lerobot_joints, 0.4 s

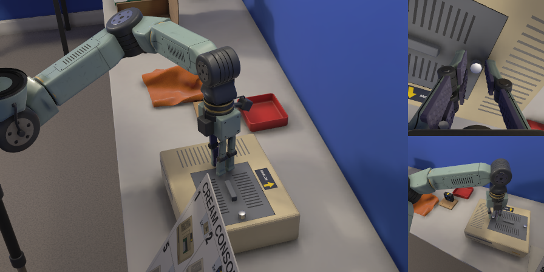R joints -30 107 79 99 71 98 -96, 677 -190 886, 0 0 -100, -39 92 0, 23. Torso joints 541. Camera 436 -1158 1706, 17 78 -60, 97 -24 -4
{"j1.pos": -29.7, "j2.pos": 106.9, "j3.pos": 78.6, "j4.pos": 99.4, "j5.pos": 71.2, "j6.pos": 98.0, "j7.pos": -95.8, "grip.pos": 19, "t1.pos": 541.4}

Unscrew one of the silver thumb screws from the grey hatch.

{"j1.pos": -28.8, "j2.pos": 103.9, "j3.pos": 76.4, "j4.pos": 99.2, "j5.pos": 73.7, "j6.pos": 101.0, "j7.pos": -39.7, "grip.pos": 19, "t1.pos": 541.0}
